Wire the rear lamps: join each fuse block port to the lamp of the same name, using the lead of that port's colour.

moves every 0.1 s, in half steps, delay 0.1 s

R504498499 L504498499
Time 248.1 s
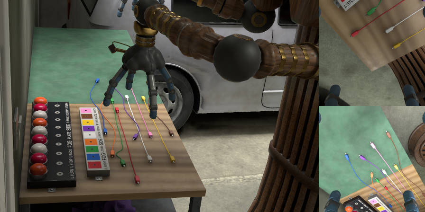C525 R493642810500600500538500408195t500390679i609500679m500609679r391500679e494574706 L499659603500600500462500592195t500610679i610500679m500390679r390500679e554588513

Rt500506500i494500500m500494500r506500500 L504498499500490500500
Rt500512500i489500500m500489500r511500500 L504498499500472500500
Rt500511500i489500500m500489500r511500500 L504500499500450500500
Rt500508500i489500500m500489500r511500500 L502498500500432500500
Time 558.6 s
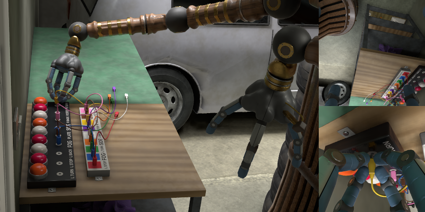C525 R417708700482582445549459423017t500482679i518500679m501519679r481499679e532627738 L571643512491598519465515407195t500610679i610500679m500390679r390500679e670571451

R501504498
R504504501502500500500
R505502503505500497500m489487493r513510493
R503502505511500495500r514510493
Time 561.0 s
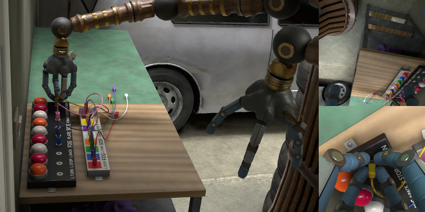C525 R417708701499600494545496411017t500482679i518500679m501519679r482499679e518611724 L571643512491598519465515407195t500610679i610500679m500390679r390500679e670571451

hold
R506502501
R505504503
R503506503
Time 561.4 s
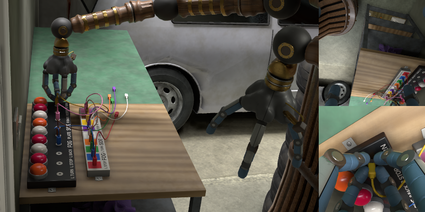C525 R418708701498600495545496411017t500482679i518500679m501518679r482499678e518611725 L571643512491598519465515407195t500610679i610500679m500390679r390500679e670571451

R503506503m488481489r517512490
R503508503
Rr517513490
R503508503502500500500
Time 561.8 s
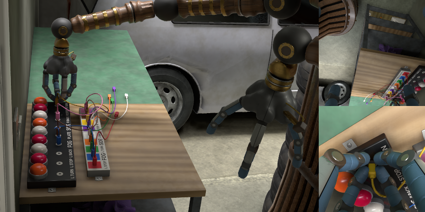C525 R418708701498600494545496411017t500482679i518500679m501518679r482499678e518612724 L571643512491598519465515407195t500610679i610500679m500390679r390500679e670571451

R503510503m487481489
R504510501
hold
R502510501
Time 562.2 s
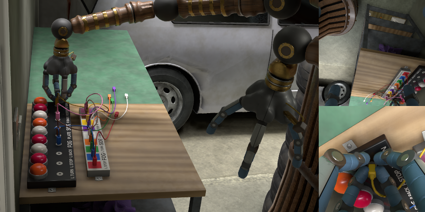C525 R418709701498600495545496411016t500482679i518500679m501518679r482499678e518612724 L571643512491598519465515407195t500610679i610500679m500390679r390500679e670571451

R502512501m486481489r517514491
hold
R504512501
hold
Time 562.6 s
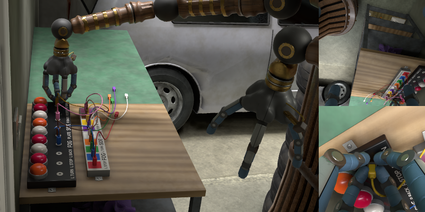C525 R418709701498600495545496411016t500482679i518500679m501518679r482499679e518612724 L571643512491598519465515407195t500610679i610500679m500390679r390500679e670571451

Rm485481489
hold
Rr517515490
Rt500498500i503500500m485484490r514515491
R503506503t500492500i508500500m485490490r507515491
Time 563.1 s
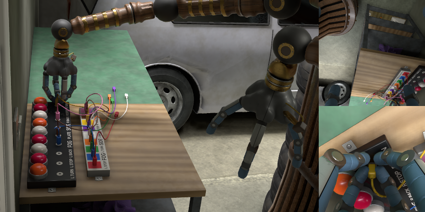C525 R418710701498600495545496411017t500482679i518500679m501518679r482499679e518612724 L571643512491598519465515407195t500610679i610500679m500390679r390500679e670571451

R506506507t500487500i514500500m484498491r500515492
R506504507t500487500i513500500m485502492r496515493e497498495
R503500505m488502493r496512494e496496493
R503498503m490501495r497510496e496498491
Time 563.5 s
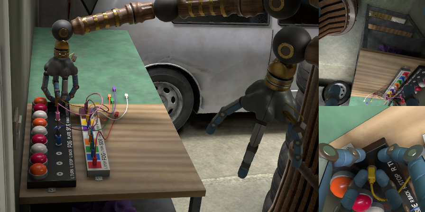C525 R418711703499600495545496411038t500468679i531500679m494526675r474506675e518612725 L570643512491598519465515407195t500610679i610500679m500390679r390500679e670571451

R503496503i502500500m491501497r498509498
R502492501m491500499r498504500
R504490501m494500500r499501501
R504488501m496499501r500499502
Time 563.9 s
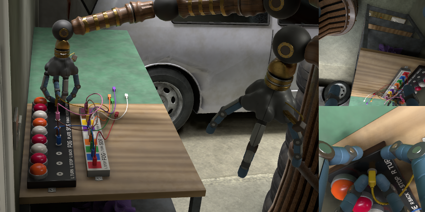C525 R418710703499600495545496411045t500466679i533500679m490531674r468511674e519611726 L571642512491598519465515407195t500610679i610500679m500390679r390500679e670571451

R502486501m498499501r500498502
Rm500499501r501497502
Rm502500501r500496502
Rm503500502r500494502
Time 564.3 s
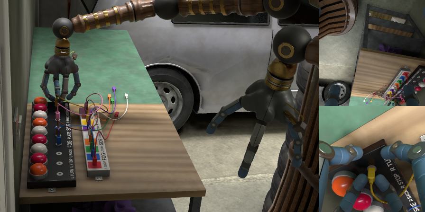C525 R418709703499600495545496411046t500466679i534500679m489532676r467508677e519611726 L571643512491598519465515407195t500610679i610500679m500390679r390500679e670571451

Rm504500502r499494501
R502498501m509501502r499495501
hold
Rm506501500
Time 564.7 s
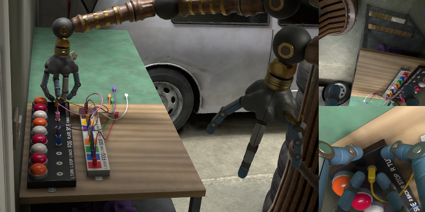C525 R418709704499600495545496411046t500466679i534500679m496532679r466501679e519611726 L571643512491598519465515407195t500610679i610500679m500390679r390500679e670571451

R505496503m502501500
hold
hold
hold
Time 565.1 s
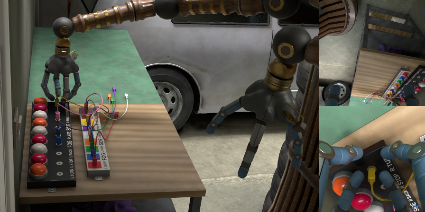C525 R419708704499600495545496411047t500466679i534500679m500533679r466500679e519611727 L571643512491598519465515407195t500610679i610500679m500390679r390500679e670571451

R502488500504496499500
R504472499512492497500
R510446500516490496500
R519426504518486496500
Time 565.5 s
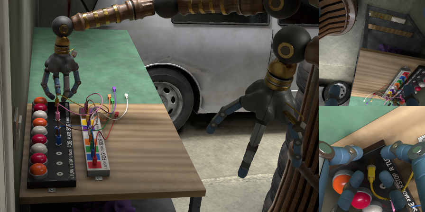C525 R419705704500600501549501413047t500466679i534500679m500533679r466500679e518606727 L571643512491598519465515407195t500610679i610500679m500390679r390500679e670571451

R536414512519486495500e499436523
R553412516521486495500e508430535
R572422524521486495500e522434548
R585438529519486495500e530442555
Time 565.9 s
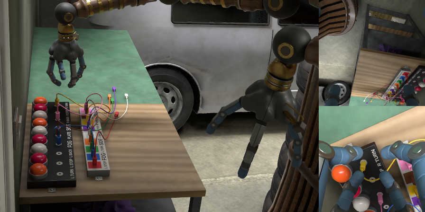C525 R428686707502599516558512419047t500466679i534500679m500533679r466500679e522591737 L571643512491598519465515407195t500610679i610500679m500390679r390500679e670571451

R594456533519486495500e536452557
R601472535519486495500e540458554 Le491502498
R603486537519488495500e538464546
R605500536519488495500e539474544
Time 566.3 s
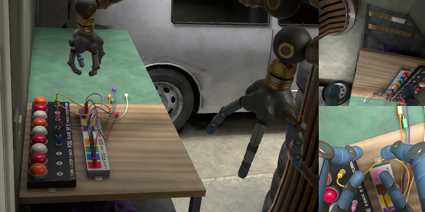C525 R448678714500595531566523429047t500466679i534500679m500533679r466500679e532581751 L571643512491598519465515407195t500610679i610500679m500390679r390500679e670571451

R605516534520486497500e536478537
R603528533520486497500
R598542532520486497500
R590554532520486499500
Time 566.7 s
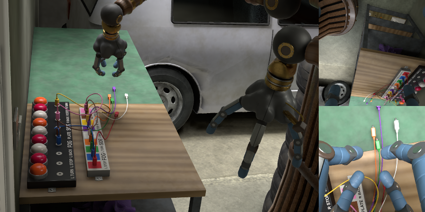C525 R470682722497589545573533441047t500466679i534500679m500533679r466500679e541577759 L571643512491598519465515407195t500610679i610500679m500390679r390500679e670571451

R578568526521488501500
R564576520521488501500e490532494
R544574512521486501500
R526564506519486502500
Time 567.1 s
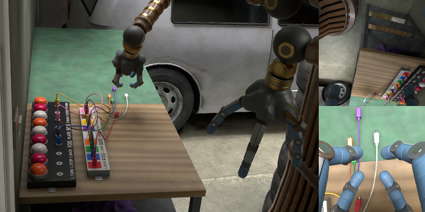C525 R486697728491581558579542454047t500466679i534500679m500533679r466500679e540584759 L571642512491598519465515407195t500610679i610500679m500390679r390500679e670571451

R515546501515490503500
R508528500509494502500
R504510501504496501500
R502502501
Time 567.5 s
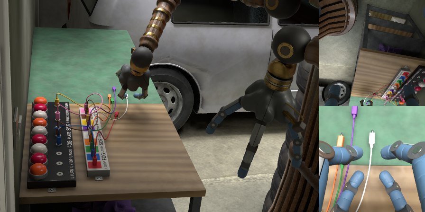C525 R488706729485575565581547464047t500466679i534500679m500533679r466500679e537589756 L570643512491598519465515407195t500610679i610500679m500390679r390500679e670571451

hold
hold
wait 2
R502500500
hold
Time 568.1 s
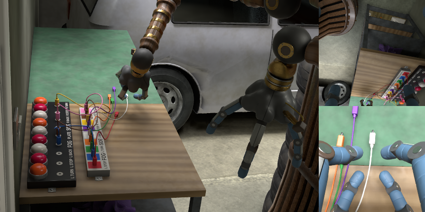C525 R488706728485574565581547465047t500466679i534500679m500533679r466500679e537589755 L571643512491598519465515407195t500610679i610500679m500390679r390500679e670571451

hold
hold
R493510530502504501500t500505500i495500500m500495500r506500500
R486522561506508501500
R484530572506508501500t500505500i495500500m500495500r506500500
